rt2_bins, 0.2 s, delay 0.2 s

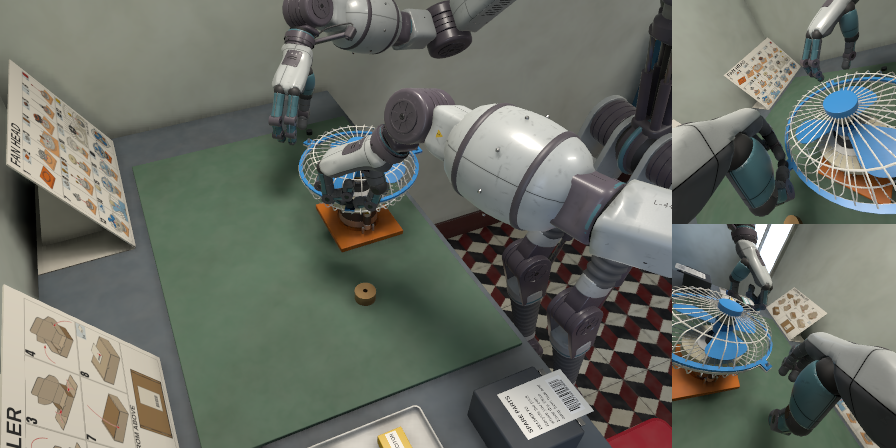R 626 -293 164, 13 15 -98, 68 70 20, 59, tips 22 18 153, 34 97 154, 9 98 154. L 625 -13 163, 0 0 -100, -78 63 0, 3, tips 24 -41 133, 27 -73 135, 8 -55 82. Base. Camera 943 701 844, -28 -68 -68, -92 40 -2

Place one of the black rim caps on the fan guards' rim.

0 128 128 128 128 128 128 129 128 128 128 128 128 128 128 128 128 128 128 128 128 128 128 254 128 128 128 128 128 128 128 128 128 128 128 128
